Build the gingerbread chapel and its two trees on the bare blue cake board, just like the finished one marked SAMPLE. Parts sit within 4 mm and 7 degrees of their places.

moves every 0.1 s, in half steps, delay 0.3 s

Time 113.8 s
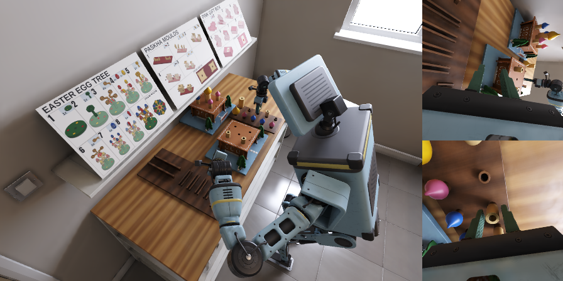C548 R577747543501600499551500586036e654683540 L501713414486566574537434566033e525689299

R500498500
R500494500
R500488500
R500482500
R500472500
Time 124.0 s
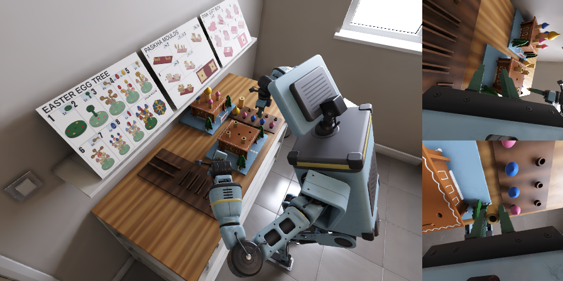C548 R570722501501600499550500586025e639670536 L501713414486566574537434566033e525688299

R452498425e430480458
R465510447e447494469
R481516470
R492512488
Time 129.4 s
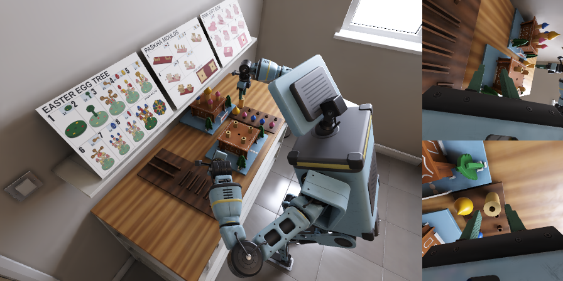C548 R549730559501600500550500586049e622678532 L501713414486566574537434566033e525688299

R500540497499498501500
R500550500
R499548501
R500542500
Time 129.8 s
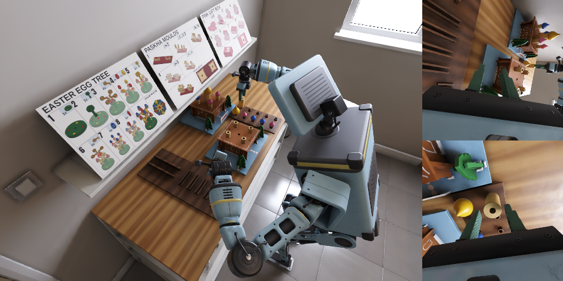C548 R549733559500600500551500586049e622679532 L501713413486566574537434566033e525688299

R500530500
R500518500
hold
hold
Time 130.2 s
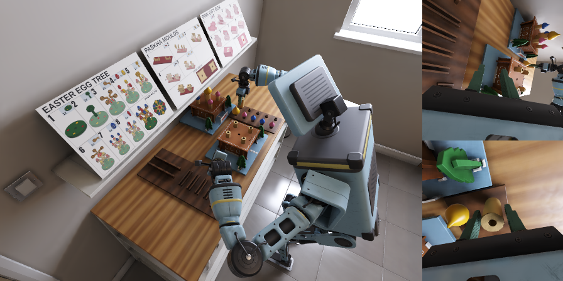C548 R549743559500600499550501586049e622683533 L501713414486566574537434566033e525688299

R500498500500500500487
hold
hold
hold
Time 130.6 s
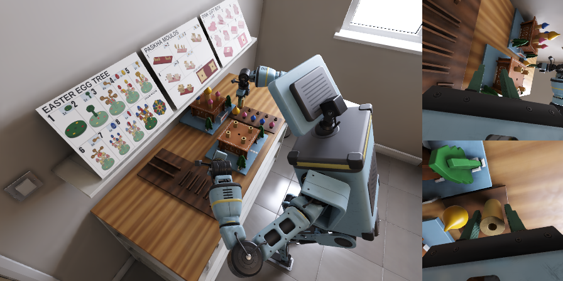C548 R549745559500600499550501586049e622684533 L501713414486566574537434566033e525688299

hold
R500496500
R500492500
R500486500
R500480500
R500468500
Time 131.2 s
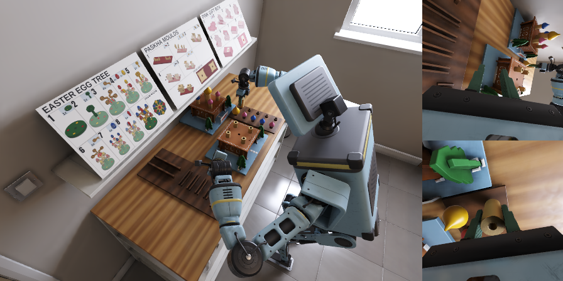C548 R549744559500600499550501586037e622684533 L501713414486566574537434566033e525688299

R500454500
R500436492e497464497
R499422483
R495422458
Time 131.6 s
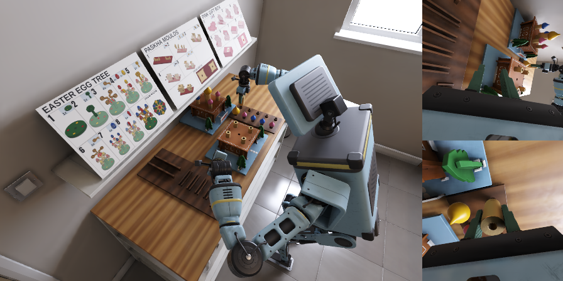C548 R549738559500600499550501586037e622682533 L501713414486566574537434566033e525688299

R489438428499500499500
R487452407
R486466399
R486474396
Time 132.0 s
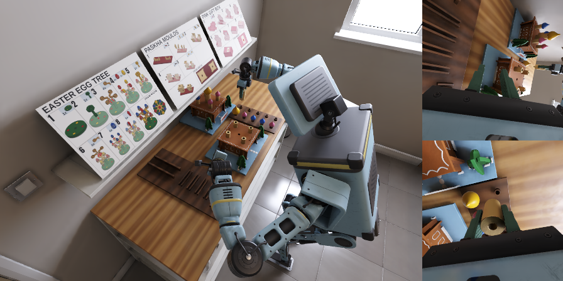C548 R548723553500600499550501586037e623675532 L501713414486566574537434566033e525688299

R485476395e488478489
R485478395e481476485
R485478395500500497500
R485480395
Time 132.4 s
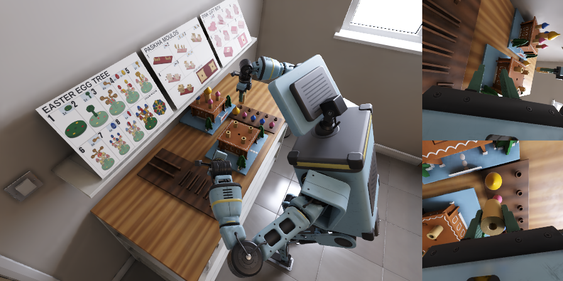C548 R546715531500600499550501586037e623670531 L501713414486566574537434566033e525688299

R485480395
R486478396
R486478396e464474468
R486484396500500500500
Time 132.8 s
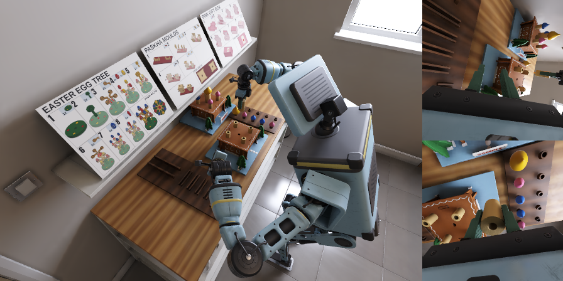C548 R542711508501600500551500586037e618666527 L501713414486566574537434566033e525688299

R485492395
R487516404
R488540421
R492552449
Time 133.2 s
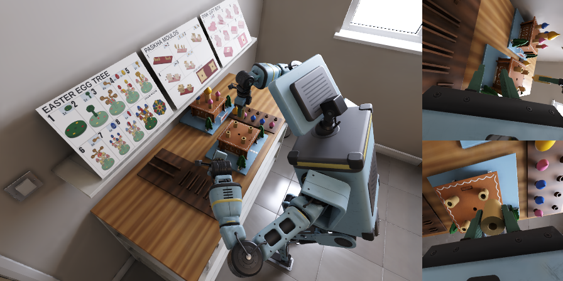C548 R539707485501600500551500586037e610661520 L501713414486566574537434566033e525688299

R496548478
R498532493
hold
hold
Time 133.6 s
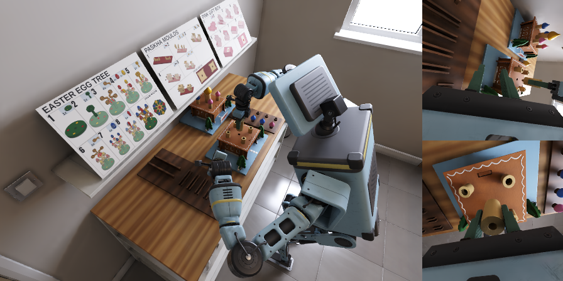C548 R537715470501600500551500586037e602663514 L501713413486566574537434566033e525688299

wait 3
R501500501
hold
R501500501
hold
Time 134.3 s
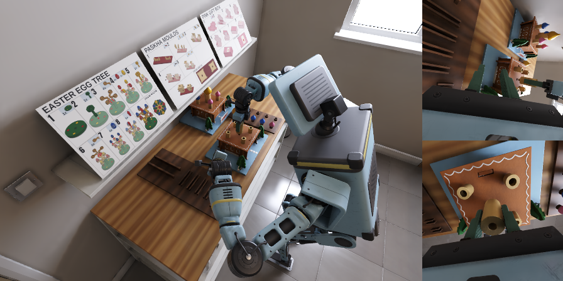C548 R537718470501600499550500586037e601665515 L501713414486566574537434566033e525688299

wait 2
R500502500
R500508500
R500512500
R500512500
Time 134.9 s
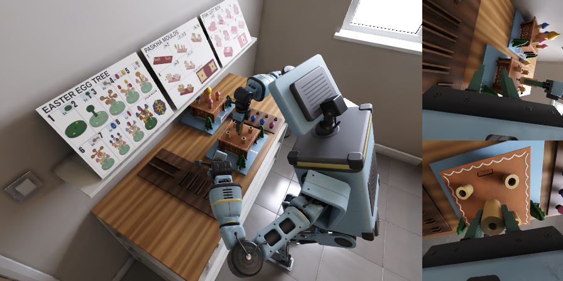C548 R538718470501600499550500586037e601665515 L501713414486566574537434566033e525688299

R500510500501500501500e503494500
R500510500e503494500
R501510499e499506501
R500512500e500508503
